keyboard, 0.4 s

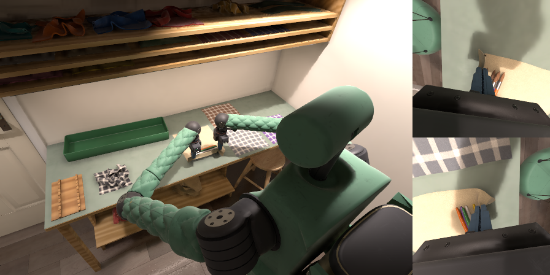R 129 1002 1001, 2 100 -5, 44 -5 -89, 2. L -35 1005 923, 2 100 -5, -44 5 90, 2. Base. Camera 1045, 3 68 74, 100 -4 0

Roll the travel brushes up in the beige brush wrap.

R> a12 r6 w23 k5 l3 x2 L> a12 r6 w23 k5 l2 x2
